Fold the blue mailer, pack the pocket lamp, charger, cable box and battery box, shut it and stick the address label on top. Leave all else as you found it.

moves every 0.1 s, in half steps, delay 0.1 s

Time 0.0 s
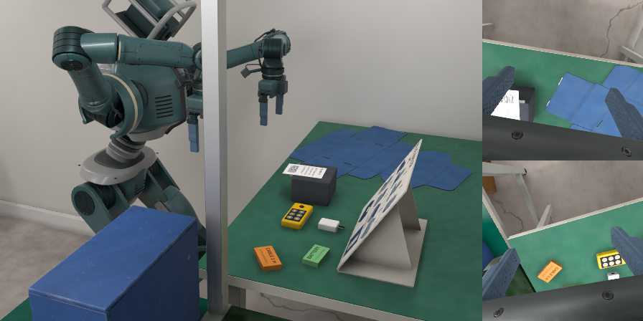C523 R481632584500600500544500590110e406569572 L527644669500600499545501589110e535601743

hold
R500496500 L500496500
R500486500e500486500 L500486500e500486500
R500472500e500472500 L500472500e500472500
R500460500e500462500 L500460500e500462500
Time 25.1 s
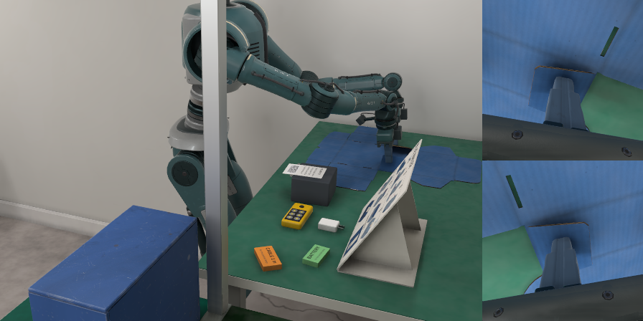C523 R623682676519598510537483591000e556614623 L639681714507598479536517592000e563638747

R427476442486502525500 L495478591527502506500
R400500452492500531500 L464502605525502514500
R382514475498498522500e473514436 L434514600517502513500
R376516502e469518440 L415516587
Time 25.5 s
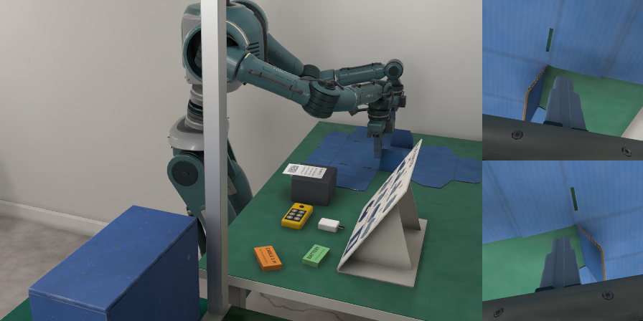C523 R607676665504600500541498591000e554612611 L637675733502600497539501592000e565635755

R371518514500500504500e468522450 L404516582
R373520516e469526462 L406516578
R379522514e472526470 L412520575
R391526513 L419526569e419516571
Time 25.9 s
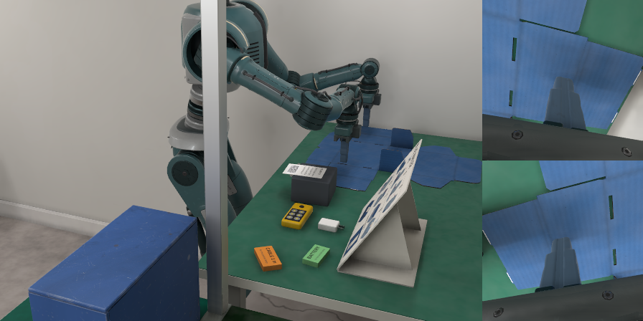C523 R581679666500600500540500592000e547616599 L618679751500600500540500592000e548645771

R428536508 L447536544e442502557
R472544504 L481542516e472498526
R494538500 L496538502
R500524500 L500524500
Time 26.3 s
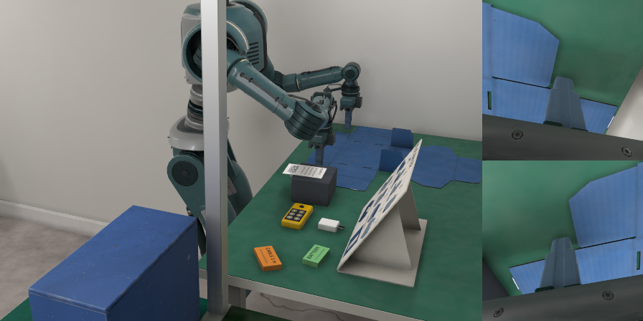C523 R565687668500600500540500592000e543621597 L606686761500600500540500592000e535647782

hold
L500504500
hold
hold
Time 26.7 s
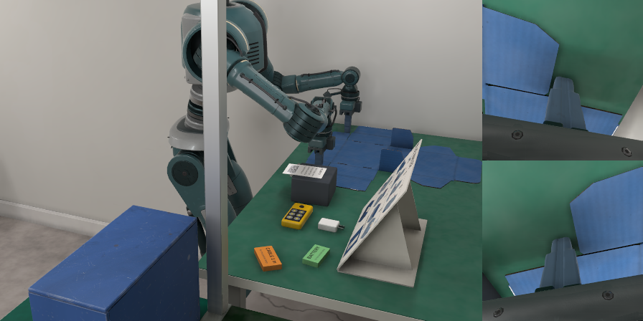C523 R565689668500600500540500592000e542622597 L606689761500600500540500592000e535647782

R502502506 L498502496
R505500510 L494500494
R507500513
R507498513 L498500498
R503492510
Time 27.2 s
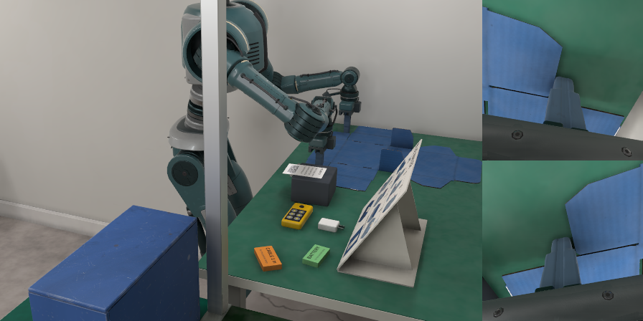C523 R565689669500600500540500592000e543623599 L605689760500600500539500592000e534648782

R502484504
R502472506
R505462510
R510456519
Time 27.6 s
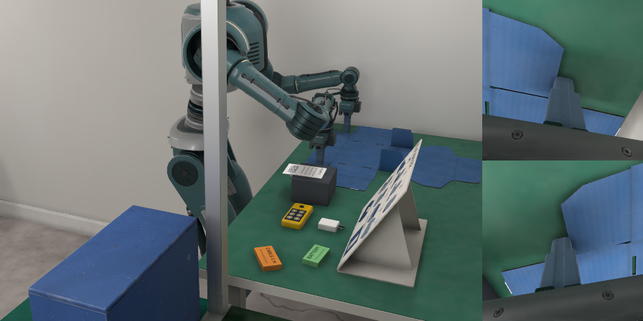C523 R566686671499600500540500592000e544622599 L605689760500600500539500592000e534648782

R512456525
R515458535
R520466545
R529486564508500495500
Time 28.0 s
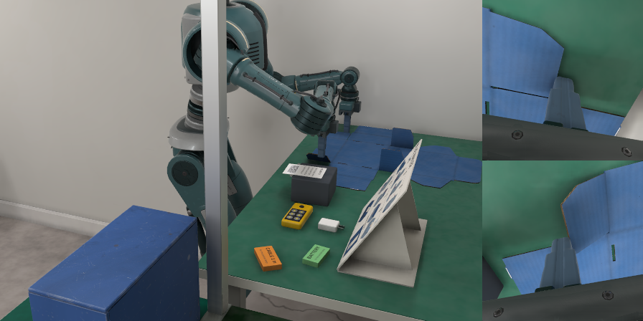C523 R568677675499600499540501592000e548618603 L605689760500600500539500592000e534648782

R534508580515500493500
R532520574519500492500e507514540
R529530562519500490500
R522540546517500491500
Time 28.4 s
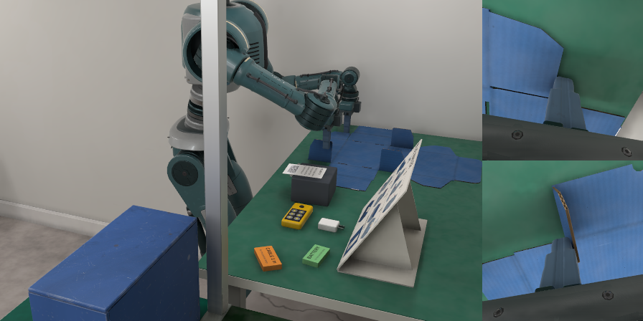C523 R574677690503600508540491591000e551620613 L605689760500600500539500592000e534648782

R515544531515500493500
R507542517510500495500
R505536508
R500520502 L500500496
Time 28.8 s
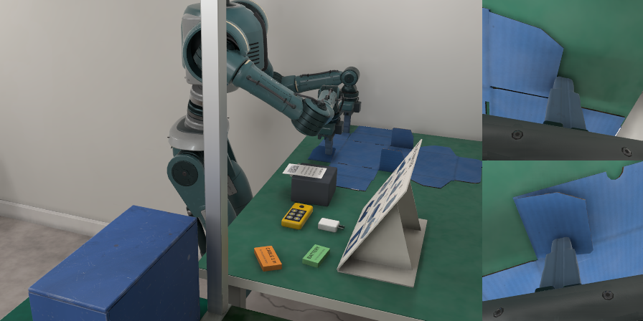C523 R577685697508598519540480590000e549625616 L605689760500600500540500592000e534648782

R500508500 L498500494
L497494492
L497486492
L495474490
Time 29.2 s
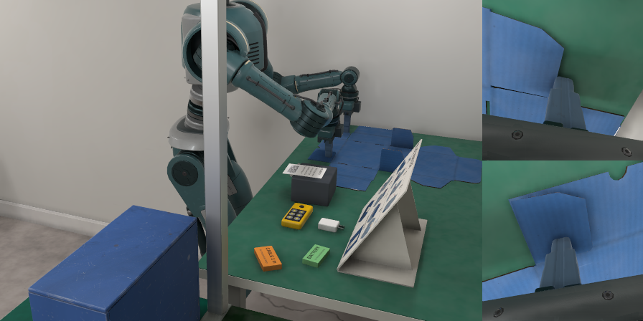C523 R578687698508598519539479590000e549626616 L605688760500600501539499592000e534648782

L495464484e509490509
L490458479e511484517
L488458471e514480519
L485462461e515482515
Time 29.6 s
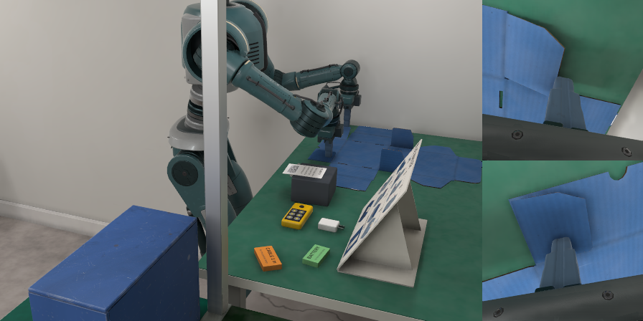C523 R578687698508598519539480590000e549626617 L604680758501600501539499592000e536645784

L480470451e515486511
L473490432490500505500e511488509
L465512418483500507500e507488509
L468522424481500508500e503490512
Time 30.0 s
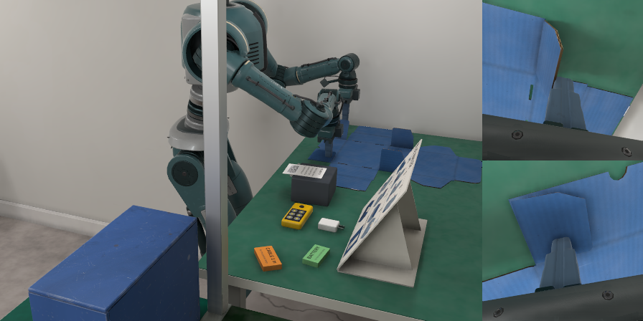C523 R578687698508598519539479590000e549626617 L600674748499600499540501592000e539642787

L471532438481500510500e501494510
L480540455481500510500e492504503
L487544469485500507500
L493542483490500503500
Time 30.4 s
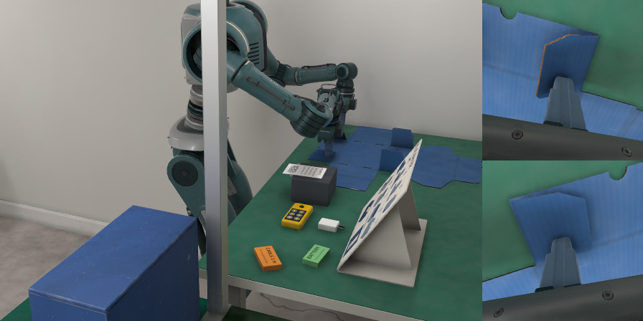C523 R578687698508598519539479590000e549626616 L594680734493599485539516591000e539641788

L497536490
L500520498
L500510500
hold
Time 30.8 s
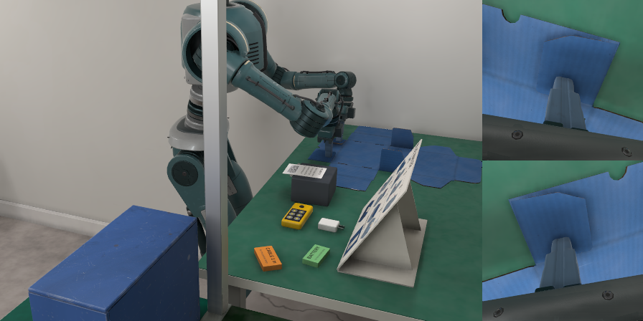C523 R578687698508598519539479590000e549626617 L593686732492598481539521590000e537643787

hold
R497478492498500502540 L505478510504500500540
R495444482494500504500 L514444519506500498540
R502414470488500505500e523450484 L532410524511502493540e546454518
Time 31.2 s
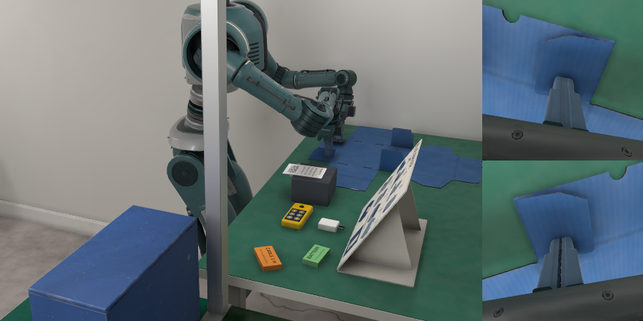C523 R577684696507598518540481590006e549626616 L594683733492598482539519590003e538642788

R511408457484500505500e527438486 L544400523515510493540e570424524
R544426446482500505500 L551422512514532495540e575418514
R576450444480500506500 L552448500508558497540e568432497
R602472446480500504500 L547468490504572500536e559448485
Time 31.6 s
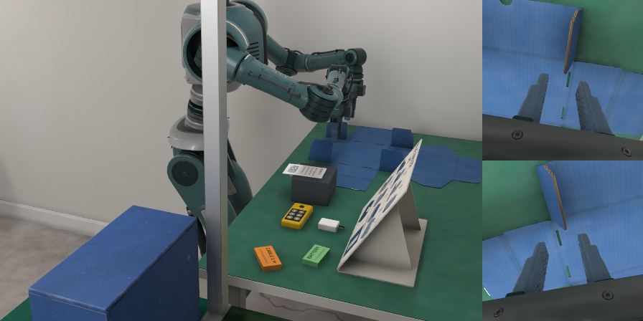C523 R584667687504600506540493591040e554614613 L603665736495600493554509584039e550629792

R612490451484500501500 L541482487502572502500e546466476
R617498453486500499500 L537488485500574502500
R615502453486500497500 L537490485498574502500
R601508458488500497500 L533490487498564502500
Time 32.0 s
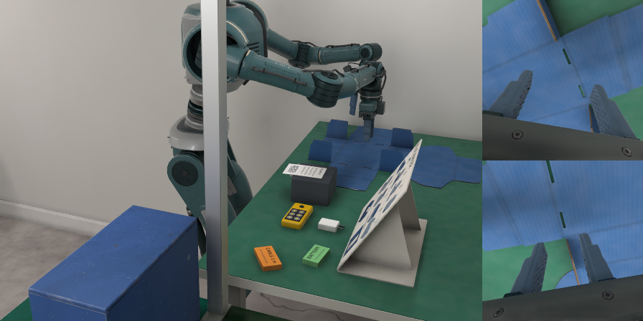C523 R608665676502600494540504591040e558606620 L612661734491600497590509543070e561621787

R589514463488500499500 L531490487500558502500
R570530468490500499500 L529490488500558502500
R540556477 L533490487498564502500
R517574485498498496500 L533490487498566502500
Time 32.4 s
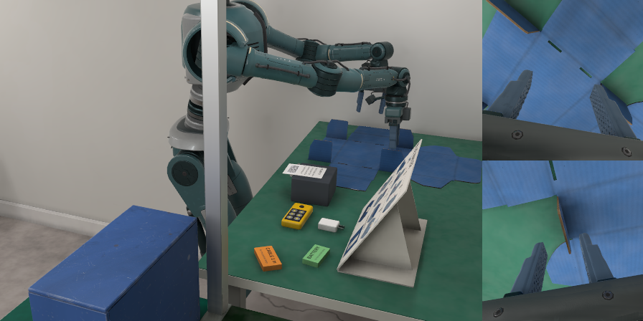C523 R624669669502599487540511591040e560603635 L619658731489599501599511499070e568617780

R505568490 L531490485500560500500
R502550494 L523494490500544500500
R502524498 L512498497500522500500
hold
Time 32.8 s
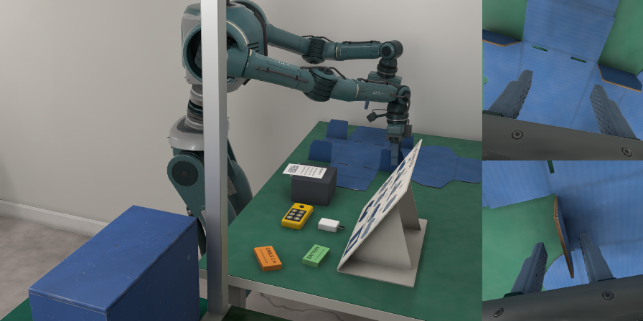C523 R625682666503599486540511591040e558608642 L625656729489599505591512462070e573613774

L500500500
hold
R500500498500500500460
hold
hold
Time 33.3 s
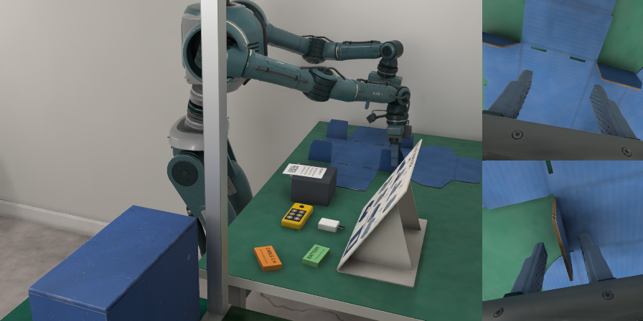C523 R626682667503599486540511591040e558609642 L625656729489599505591512461070e573613773

hold
hold
hold
hold
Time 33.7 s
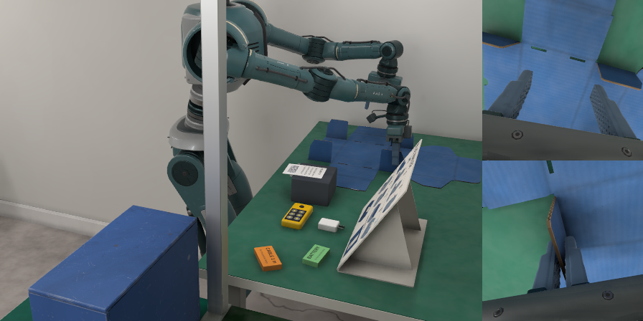C523 R625682666503599486540511591004e558609642 L625656729489599505591512461070e573613773

hold
hold
hold
R500498502498500494500
R498494504495500488500
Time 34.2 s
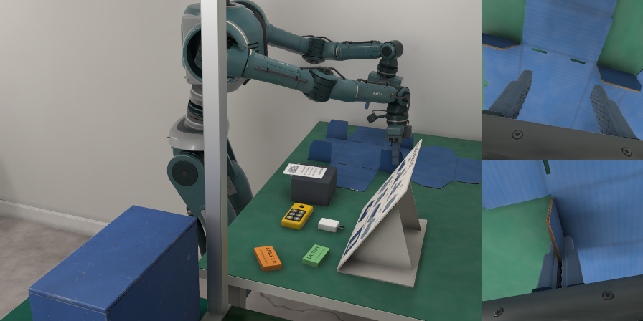C523 R625682666504599486540511591002e558609642 L625656729489599505591512461070e573613773

R494490502490500479500e503498442
R492488503487500469500
R488486505485500463500
R485486507483500459500
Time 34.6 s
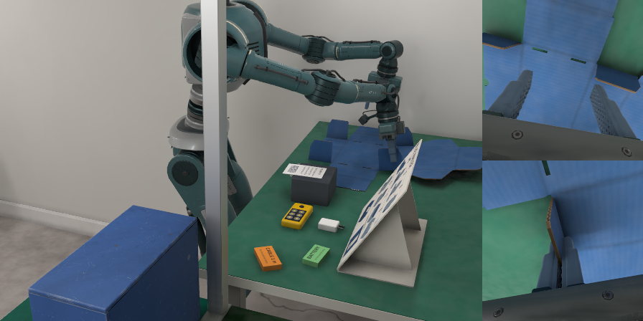C523 R624679667522595479542511590002e559609631 L625656729489599505591512461070e573613773

R483486509477502458500
R481488512473502458500
R481490512475502458500
R481492510479500458500e499506514 L500502500
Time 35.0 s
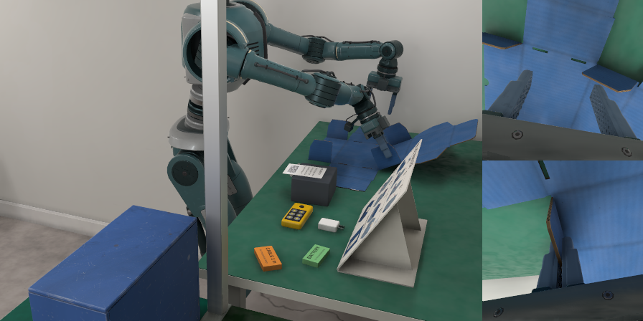C523 R621676669549579463547512588002e558609627 L625656729489599505591512461070e573613773

R483496507483500461500e499508518 L500510498
R485498507483500465500 L502522496
R487500507486500471500 L502526496
R490500505490498477500 L500524498
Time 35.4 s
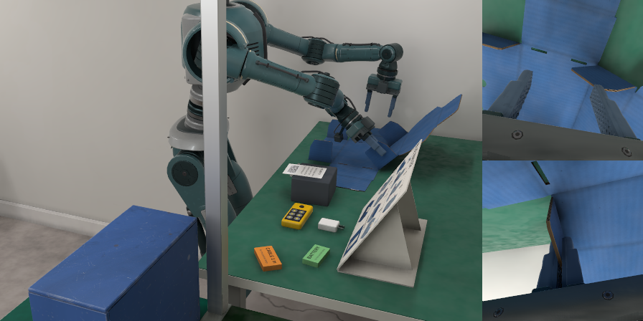C523 R617674671568557454550509586002e558611630 L625660728489599505591512461070e573614773

R494502502495498486500 L500520500
L500518500
L500516500
L500514500
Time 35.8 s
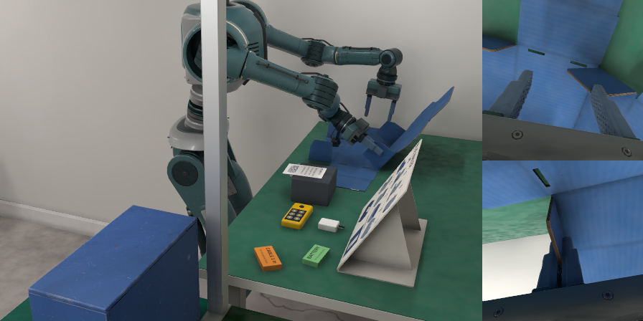C523 R615674671573550454550507587002e557612632 L625663728489599505591512461070e572615773

R502504502498502500500
L500514502
hold
hold
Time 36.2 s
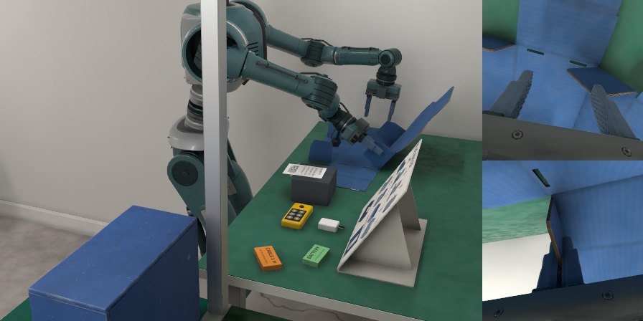C523 R615674671573550453550508586002e557613633 L625663728490599504591511461070e572616773

R502502500
hold
hold
hold
R502502500500500500500
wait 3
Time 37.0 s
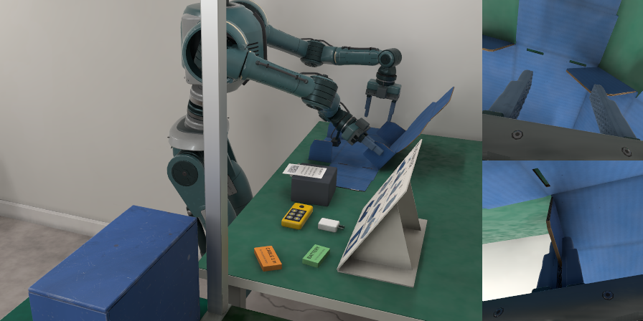C523 R615674671573550453550508586002e557612632 L625663728490599504591510461070e572616773

R502502500500500500538
hold
hold
hold
hold
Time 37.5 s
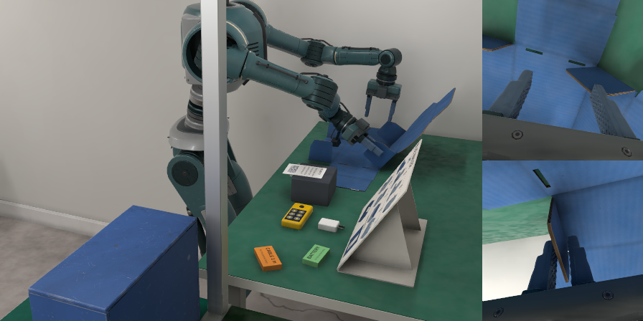C523 R616674671573550454550508586020e557613632 L625663728491599504591510461070e572616773

hold
hold
hold
R496496504
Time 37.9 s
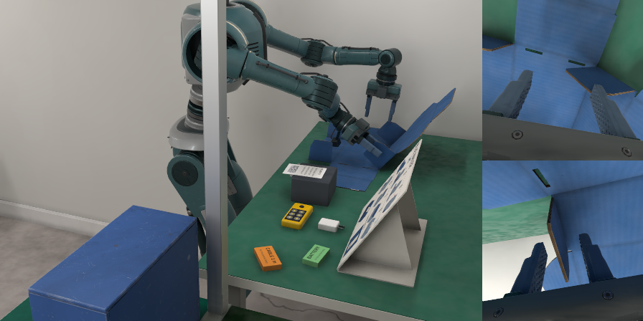C523 R616674671573550453550508586040e557613632 L625663728491600504591510461070e572616773

R477482516498500500500
R454470530
R431468540502498506500e505488508 L494516502502502504500
R411474543507496511500 L492516503
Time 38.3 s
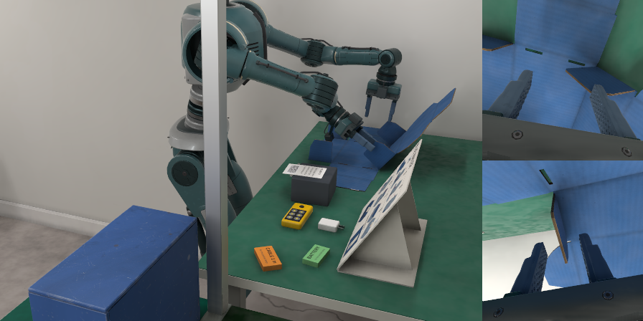C523 R608669676573550454550508586040e558612633 L625663728491600504591510461070e572616773

R395484542512494519500 L487518509
R387498541514492523500e494516496 L483520513
R391508539514492523500e492520505 L481520516
R405522536512494519500e489530511 L483520515502500506500
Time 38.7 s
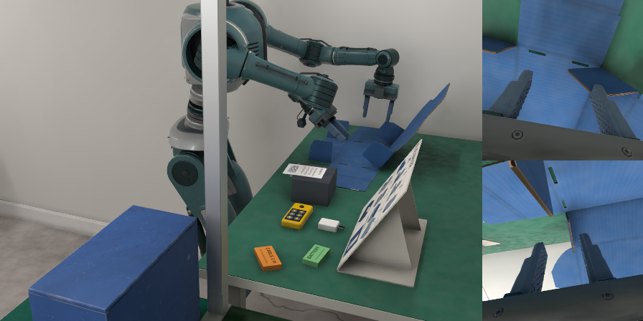C523 R585666684567564463543507590040e557612632 L623664729491600504591509460070e571616775

R432540528507496513500e485536515 L487520515
R459554517e483536515 L489520513
R477560512502500502500e483532515
R485554507e485526513
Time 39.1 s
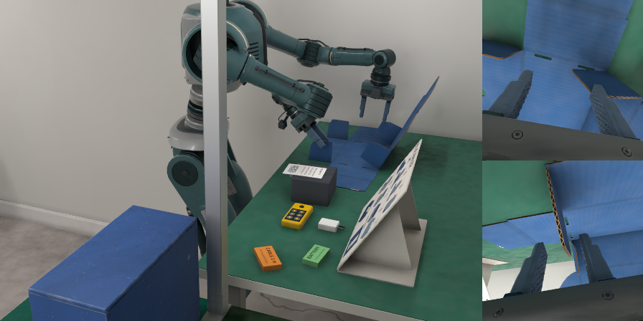C523 R572675690563570467541506591040e554619635 L621665731491600504591509459070e569617778

R492532503
hold
hold
hold
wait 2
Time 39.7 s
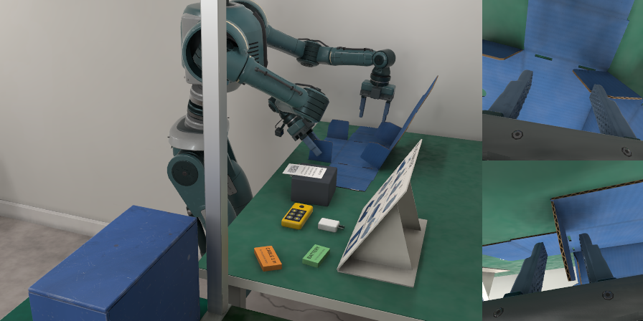C523 R570681690563571468541505591040e552623637 L621665731491600504591510459070e569617778

R504502502
hold
hold
R502502500500500502460
hold
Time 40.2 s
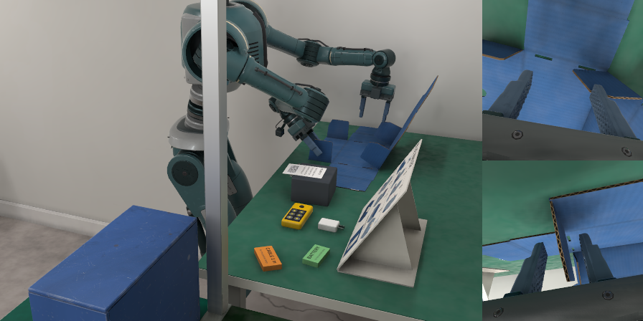C523 R570681690563571468541505591040e552623637 L621665731491600504591510459070e569617778

hold
hold
R502500500
hold
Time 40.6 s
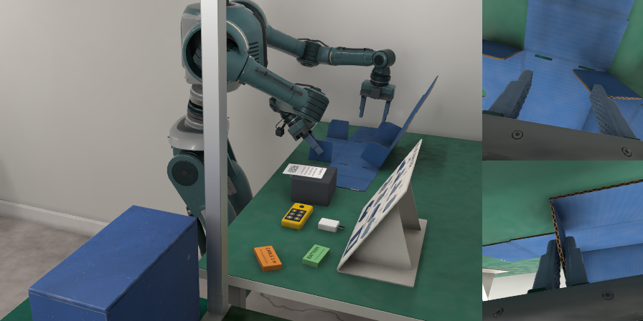C523 R571681690563571468541505591004e552623637 L621665731491600504591510460070e569617778

hold
hold
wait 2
R500500498500500506500
R500496498503500512500
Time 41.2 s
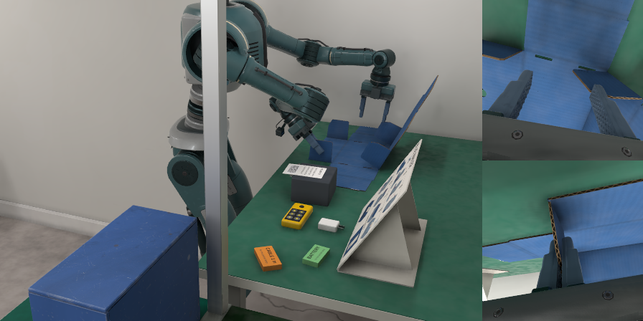C523 R571681690563571468541505591002e552623637 L621665731491600504591510460070e569617778

R504492498510502523500
R508490495515502537500
R511490491518500547500
R515490491522500550500e504486448
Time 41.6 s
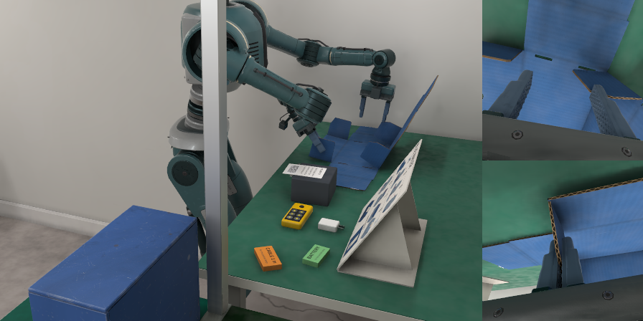C523 R572679690551582473540505591002e553621631 L621665731491600504591510460070e569617778

R517490491524502554500
R519492490525502556500
R521494488525500558500
R523498488525500558500
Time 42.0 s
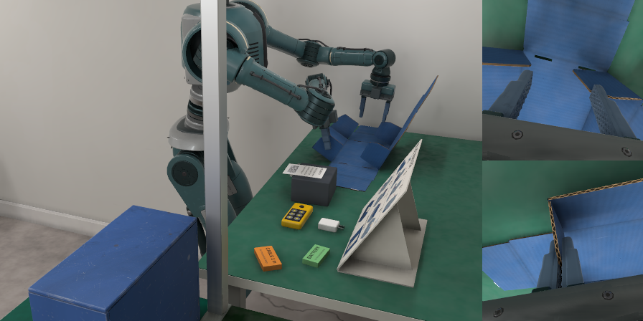C523 R576676688516598489538504592002e553619620 L621665731491600504591510460070e569617778

R523500488525502556500
R521502488522502552500
R519504490520502545500
R517506493517500539500 L496518502
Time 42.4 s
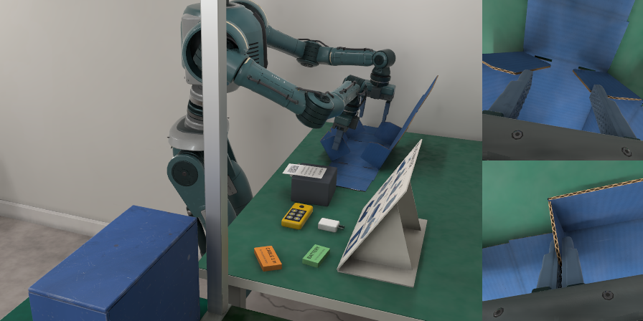C523 R581676686475597507536502593002e553620620 L621665731491600504591510460070e569617778

R514506495513500531500 L496520504500502498500
R510506495510500523500 L494522504495502490500
R506504498505500514500 L492524505495500488500
L490524505495500490500
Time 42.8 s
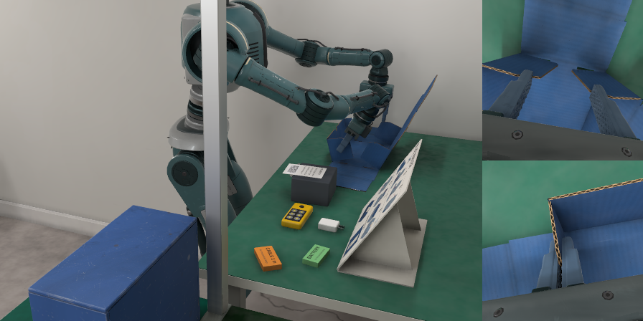C523 R584677684453587517536501593002e553621626 L621665731496600502591504459070e567618781

L492522503
L492520503
hold
hold
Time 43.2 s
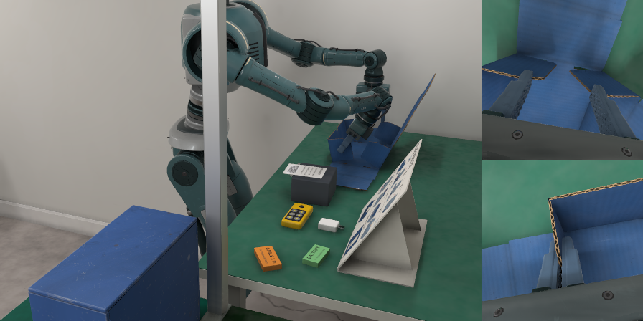C523 R584677684452586517536502593002e554621627 L621666732502600499591497460070e565619784

R502498500502500502520 L494526502502500504460
R504494500 L494532502502498504460
R516476495 L494536502502498504460
R527456490500500500500 L496536502500500504464
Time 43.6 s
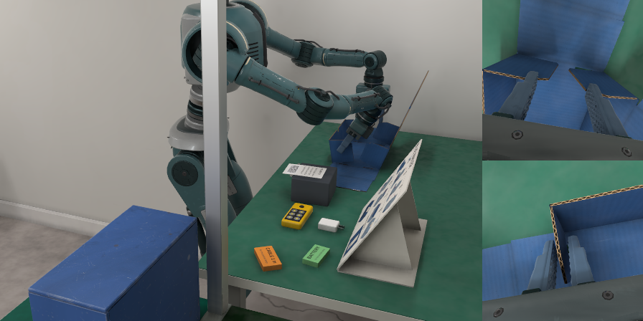C523 R584676684452586517536501593020e554620627 L620667731502600500592498460053e565619783

R528442474495500492500e512464473 L496534502
R521444456492502481500 L496530502
R501462440487502469500 L496524502
R482482431485502461500 L496522502
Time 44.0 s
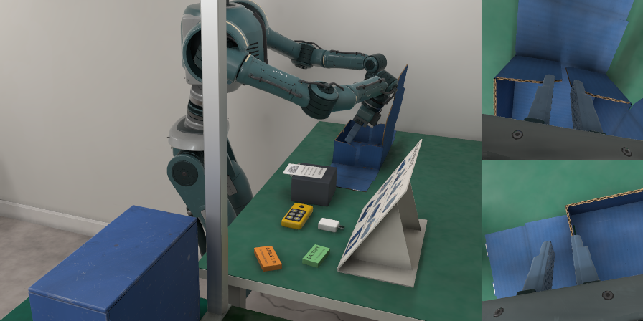C523 R589664677461591514537501593022e556614621 L620670731501600499592499460021e564620783

R476496420483504457500
R476506406482504455500
R482520397485502463500
R492538398492500481500e443498418
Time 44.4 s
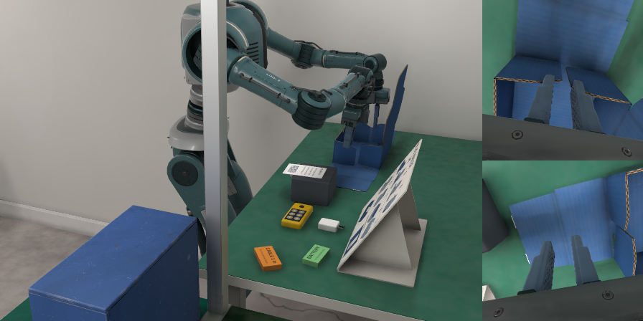C523 R584664657494600503540500592022e547613597 L620670731501600499592498460021e564620783

R504552401496500494500
R510558403498500498500
R509556411
R508544427
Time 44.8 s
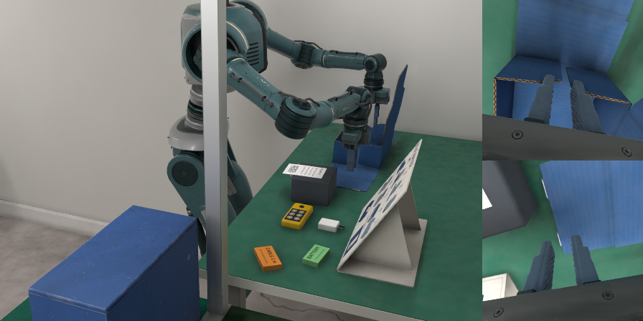C523 R585675636500600500540500592022e536614582 L620670731501600499592499460021e564620783

R506530451
R504514478
hold
hold
